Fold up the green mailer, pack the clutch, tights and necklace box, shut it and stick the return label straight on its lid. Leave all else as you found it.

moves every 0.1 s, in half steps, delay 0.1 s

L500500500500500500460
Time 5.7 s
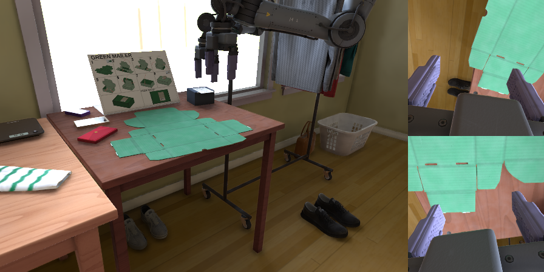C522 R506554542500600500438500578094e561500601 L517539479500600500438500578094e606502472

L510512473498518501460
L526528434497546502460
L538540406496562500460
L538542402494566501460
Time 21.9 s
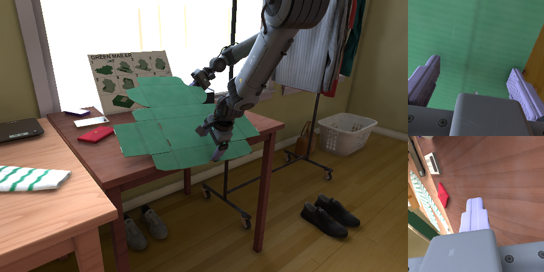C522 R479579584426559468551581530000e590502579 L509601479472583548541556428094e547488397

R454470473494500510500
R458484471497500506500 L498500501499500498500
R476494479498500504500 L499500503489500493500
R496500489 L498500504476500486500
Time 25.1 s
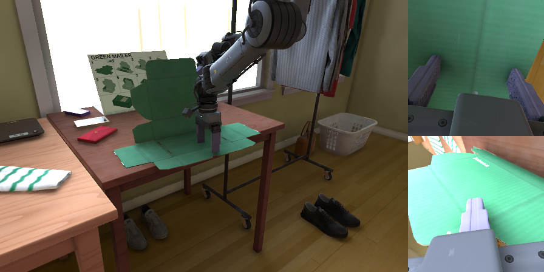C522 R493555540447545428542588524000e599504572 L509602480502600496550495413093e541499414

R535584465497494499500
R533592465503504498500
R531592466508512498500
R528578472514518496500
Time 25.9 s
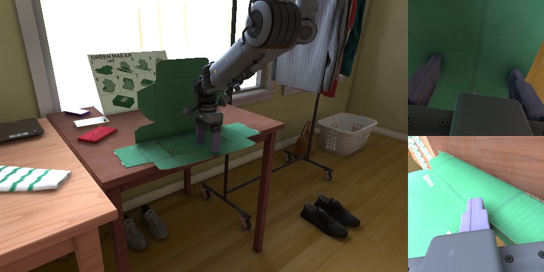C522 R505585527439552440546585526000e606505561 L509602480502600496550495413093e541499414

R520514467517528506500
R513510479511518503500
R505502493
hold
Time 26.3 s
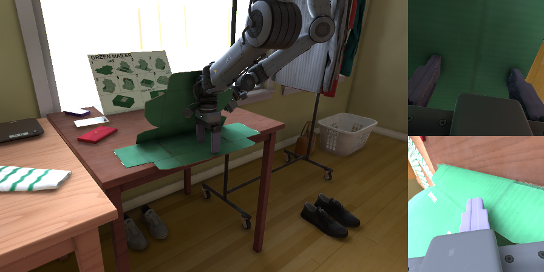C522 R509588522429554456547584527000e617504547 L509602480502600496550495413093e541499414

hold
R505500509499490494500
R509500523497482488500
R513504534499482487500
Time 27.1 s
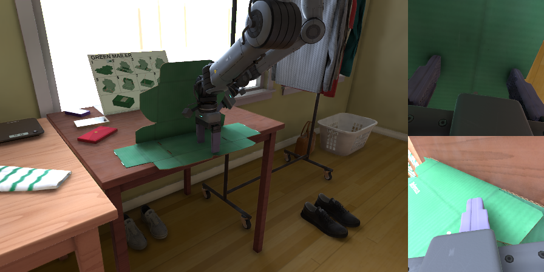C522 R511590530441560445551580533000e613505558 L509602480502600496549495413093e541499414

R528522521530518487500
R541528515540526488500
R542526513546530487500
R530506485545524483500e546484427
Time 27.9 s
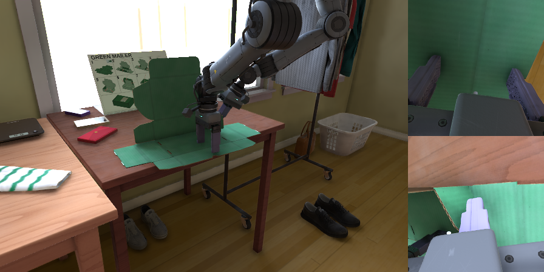C522 R518593525450587498575544549000e625501537 L509602480502600496549495413093e541499414

R427498459515506498500
R425510483510504501500
R432516503
R452516514
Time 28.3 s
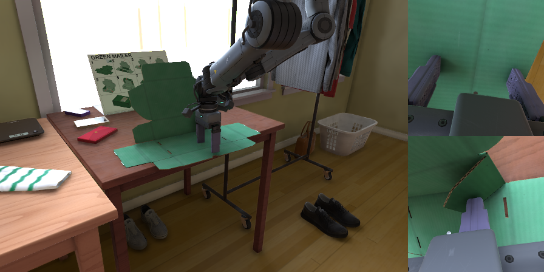C522 R503594518452588509578537550000e608503528 L509602480502600496549495413093e541499414

R472510512
R490506506
hold
hold
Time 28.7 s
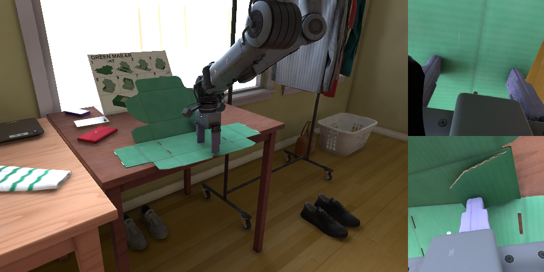C522 R498596520453588509578537550000e600504528 L509602480502600496549495413093e541499414

hold
hold
R499500503
R500500504
hold
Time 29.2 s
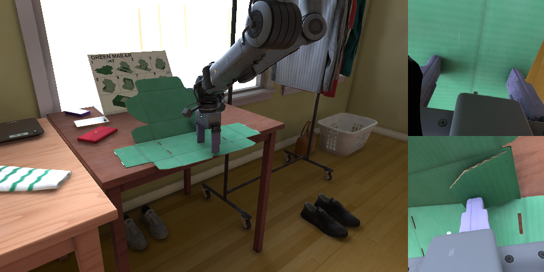C522 R498596520452588509578537550000e600504528 L509602480502600496549495413093e541499414

hold
hold
R520494483497498499500 L501490490504500502460
R538488462496496498500 L499470478514500508460
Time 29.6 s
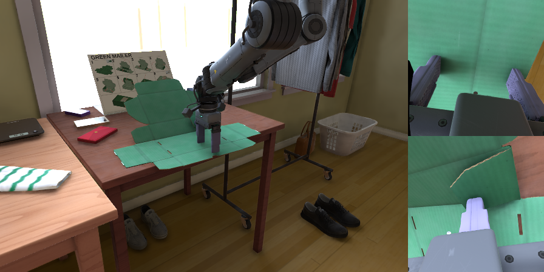C522 R498596520452588509578538550000e600504528 L509602480502600496549495413093e541499414

R535496440494492497500 L495468459529498518460e525448420
R513506435490490499500 L488478447543496526500
R504512435487488498500 L486482444553496532500
R504514435488488495500e490500494 L486482444554496533466
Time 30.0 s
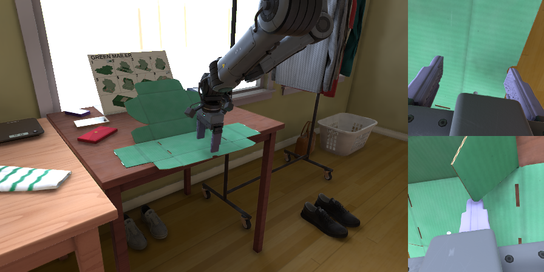C522 R504595509453588502576539552000e605502525 L507596472490598516550519415079e545489398

R506518448491490496500e486504508 L489482442553498532500
R505526465492492498500e481506516 L488486444550498531500
R502530483e479504512 L490518455539498523500
R500528496 L496550473525498515500
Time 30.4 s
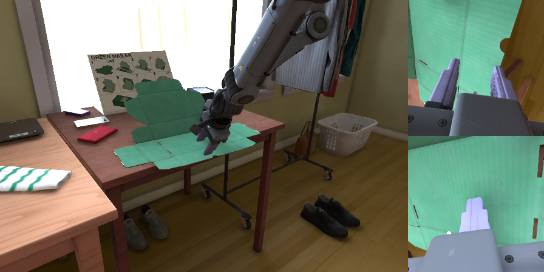C522 R505599498456589492573541555000e602503526 L504593460468580551542560432045e548476385

R500518500 L497538490512498509500
L501514497504500502500
hold
hold
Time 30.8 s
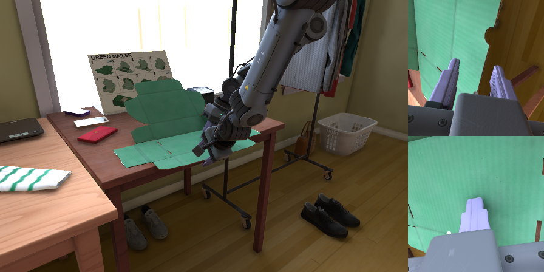C522 R505602497456589490572542555000e600503527 L504600456462570560538571441045e548480389

L487514517
L476526535497500499500
L476512535490500494500
L485492522481500488500
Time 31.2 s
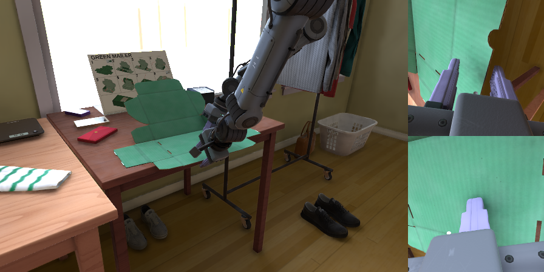C522 R505602497456589490573542555000e600503527 L501603460462571560538571440045e547484392

L489476513475500485500
L488466519474500483496
L485464522473500481500
L486466527472500479500e485506502
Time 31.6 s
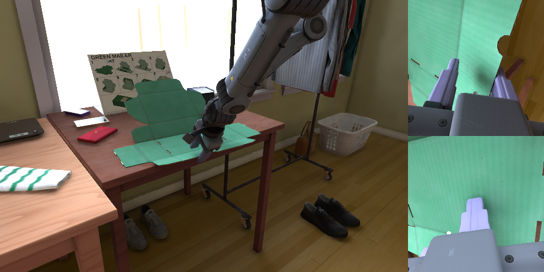C522 R505602497456589491573542555000e600503527 L499599463471584545545553428046e544482390

L487472529470500480500
L487478529471498482500
L484486532473498481473
L484492532473498481460
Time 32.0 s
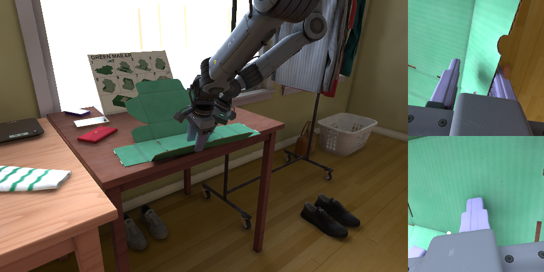C522 R505602497455589491573542555000e600503527 L497593466485596523551527418043e540484391

L480496533474498483470
L482504529475500485500
L491508512482498489500
hold
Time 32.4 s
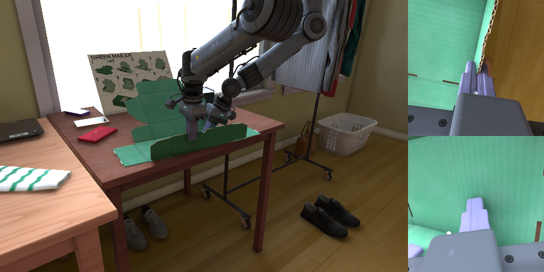C522 R505602497455589491573542555000e600503527 L494591472499600502553503415004e537494404

L501510497
L503510494
hold
L501510495500498500500
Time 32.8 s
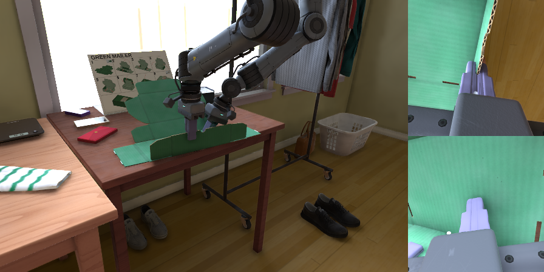C522 R505602497456589491573542555000e600503527 L494591472500600500553500415003e537495406

hold
hold
R503490501
R503470501
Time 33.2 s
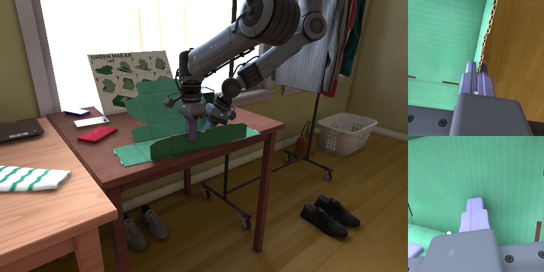C522 R505601497456589491573542555000e600503527 L494591472500600501552501415003e537495405

R499458503
R499450503 L503510498
R501434502 L521508508499492498500
R510424506500498500500 L543508521499488498500
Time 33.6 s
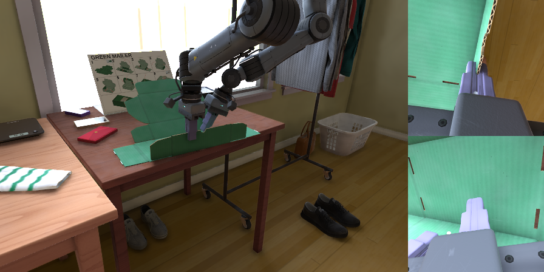C522 R505591497456589491573542555000e605503527 L494591472499600500553501415003e537495405

R539438523502496499500 L558508531499486498500
R570460545504494500500e575494542 L563508533501488497500
R586482552504492500500 L558508531501488497500
R593498557503490498500 L559506533500490496500
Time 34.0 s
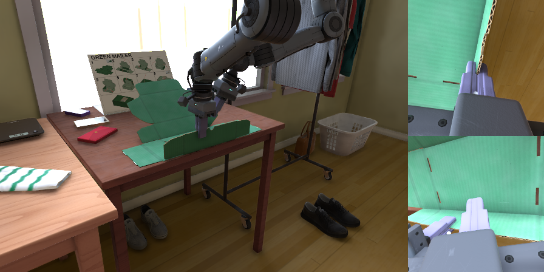C522 R514579503456589490570541558000e617502531 L504590478498600500562501421003e537494404

R595504560503490498500 L555506531500490496500
R594504558504490500500 L556506532501488497500
R596504557504490500500 L559506533501488497500
R594504558503490501500 L554506529500490496500
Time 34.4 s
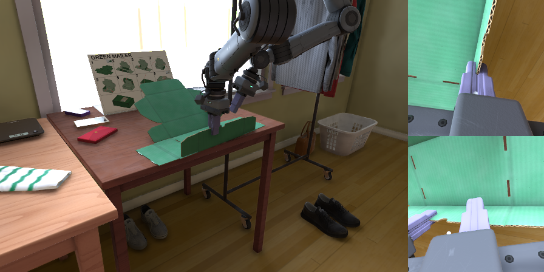C522 R535580516458590490566538565000e636496542 L515590485498600500569501427003e536495405

R593504557502490499500e566456566 L558504531500490496500
R596504557503490498500e561452569 L559504533501490497500
R594504558504490500500 L553504532501490497500
R592502555504490500500 L552504530501488497500
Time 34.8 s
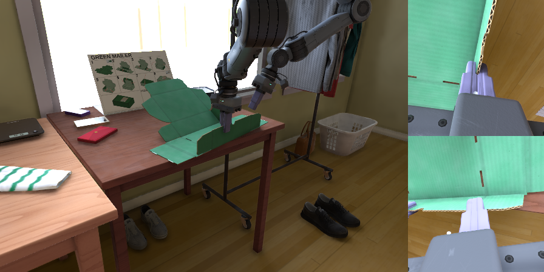C522 R556580528459591489561536570000e651486556 L525590491499600500575501434003e534497408

R596502557503490498500 L556502532499490498500
R589504553503490498500 L552502530501492497500
R552502534 L530502520501494497500
hold
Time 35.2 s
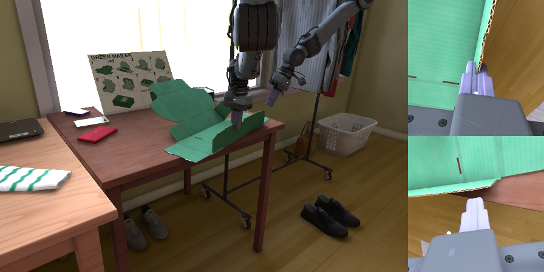C522 R575580540461591488556534576000e661473570 L536590497499600500580501440003e532500414

hold
hold
hold
R502502499 L502502499
R501502497
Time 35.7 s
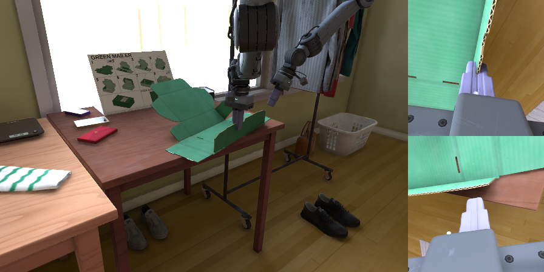C522 R575580540461591488556534576000e662472571 L536590497499600500580501440003e532500415

hold
hold
hold
R499534498
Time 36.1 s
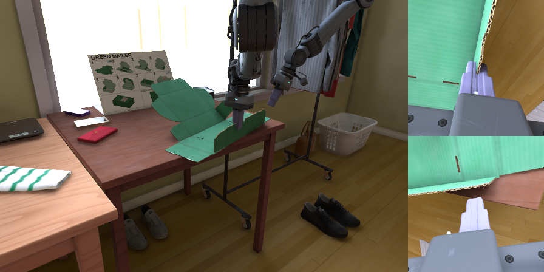C522 R575581540461591488556534576000e662472571 L536590497499600500580501440003e532500415

R496568498
R489576502
R481564511499500498500
R456536523495498496500
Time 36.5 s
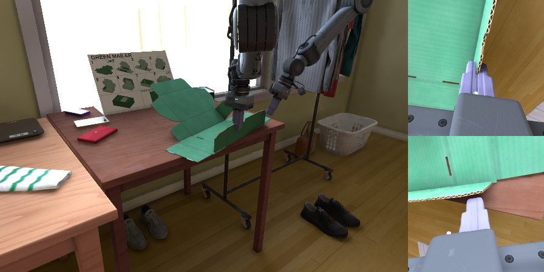C522 R574592540461591488556534576000e657479567 L536590497499600500580501440003e532500415

R430512531494496494500
R415500517495496491500
R412498491494496490500
R420498459492496491500
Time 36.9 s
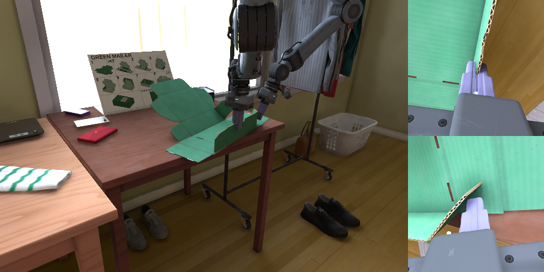C522 R561597544465592484556534576000e647488568 L536590498499600500581501441003e532500415

R439498439492496491500e444538475
R468498426492496491500e462526474
R491500429495496491500
R509500444496498493500
